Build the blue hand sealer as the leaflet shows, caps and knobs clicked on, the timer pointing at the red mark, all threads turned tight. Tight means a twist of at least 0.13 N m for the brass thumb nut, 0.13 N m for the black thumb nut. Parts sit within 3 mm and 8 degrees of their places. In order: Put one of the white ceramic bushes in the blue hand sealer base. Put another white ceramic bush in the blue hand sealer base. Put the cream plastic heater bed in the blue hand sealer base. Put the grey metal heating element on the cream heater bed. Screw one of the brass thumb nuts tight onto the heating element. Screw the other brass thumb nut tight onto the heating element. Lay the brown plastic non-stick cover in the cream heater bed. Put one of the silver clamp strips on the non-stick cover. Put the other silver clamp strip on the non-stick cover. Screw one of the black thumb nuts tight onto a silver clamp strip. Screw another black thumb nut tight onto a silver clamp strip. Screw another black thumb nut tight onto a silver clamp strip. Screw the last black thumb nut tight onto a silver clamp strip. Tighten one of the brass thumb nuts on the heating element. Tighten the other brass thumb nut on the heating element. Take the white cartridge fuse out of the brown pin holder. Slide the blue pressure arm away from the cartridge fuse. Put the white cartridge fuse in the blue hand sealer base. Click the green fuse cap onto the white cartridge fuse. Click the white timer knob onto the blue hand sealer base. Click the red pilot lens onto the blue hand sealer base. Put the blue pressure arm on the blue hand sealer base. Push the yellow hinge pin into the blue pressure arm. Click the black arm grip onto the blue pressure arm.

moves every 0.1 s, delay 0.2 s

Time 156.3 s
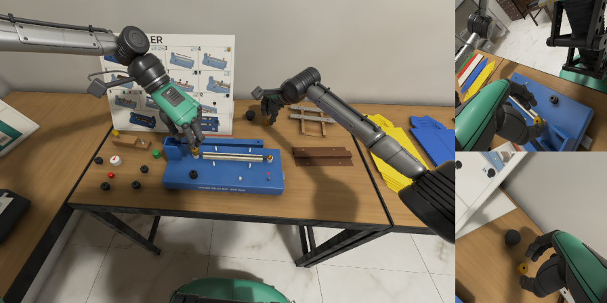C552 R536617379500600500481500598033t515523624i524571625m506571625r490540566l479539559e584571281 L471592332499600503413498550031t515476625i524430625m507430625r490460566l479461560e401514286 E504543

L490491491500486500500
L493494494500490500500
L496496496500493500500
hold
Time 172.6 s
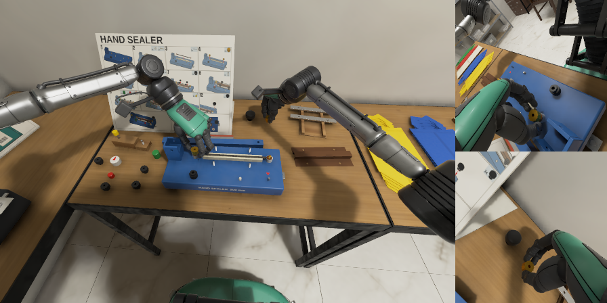C552 R536617378500600499480501598014t515532624i524561625m507562625r490542556l478542551e584571282 L477607337499600501405498531026t515474624i524433625m506433625r490460565l479462559e397547285 E504543

L501499499501466499500t500496500i500503500m500504500
L501499499501502499500t500501500i500503500m500504500
L501500500500533500500t500502500i500503501m500504501e514504515
L501500500500546500500i500503500m500499500
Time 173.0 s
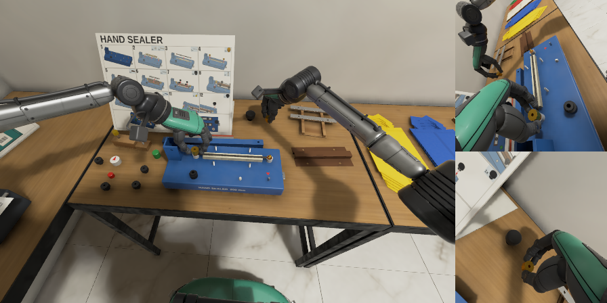C552 R536616378500600499480501598014t515532624i524561625m507562625r490542556l478542551e584571282 L476606337499600502402499480019t515471625i524437625m507437625r490460566l478461560e391544279 E504543

L501500500500548500500t500497500i499500500m500501500
L500499500500548500500t501488498i499504499m499505498r500500498l501499498e532504526
L500499499500548500500t502480494i499507497m499509496r500500497
L501499500500548500500t502478492i499509496m499510495r500500497l501499497
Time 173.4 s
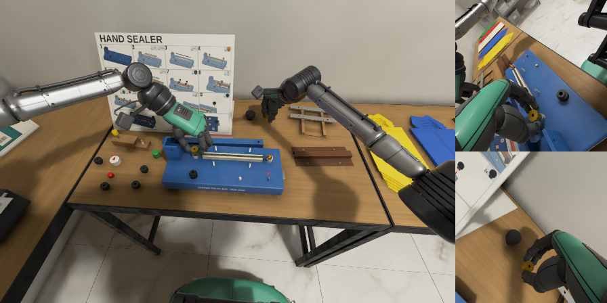C552 R536616378500600499481501598014t515532624i524561625m507562625r490542556l478542551e584571281 L477606336500600502407499537018t515471625i523438625m507438625r490460566l478461560e402547288 E504543

L501499500500548501500t500479493i499509497r500500497e540498523
L501499500500548501500m500509497r500500497l500500498
L501498499500541501500t497480493i498510497r500500497l500500498
L501499499500523501500r500500497l500500498
